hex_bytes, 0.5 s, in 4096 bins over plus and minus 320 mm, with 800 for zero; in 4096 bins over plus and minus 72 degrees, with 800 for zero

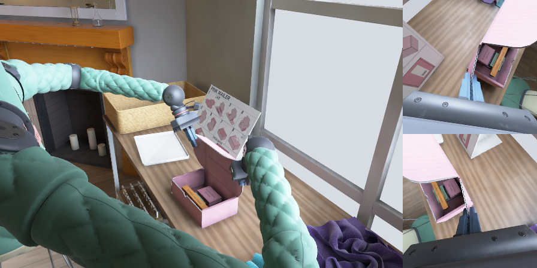R 135 623 894, -11 84 53, 98 0 21, 2. L -25 623 1160, 41 84 -36, -66 0 -75, 2. Base. Camera 796, 0 45 89, 100 0 0

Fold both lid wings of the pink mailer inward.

83473D8255E77F9B43FFF8358BD823A218074BCFED800800800
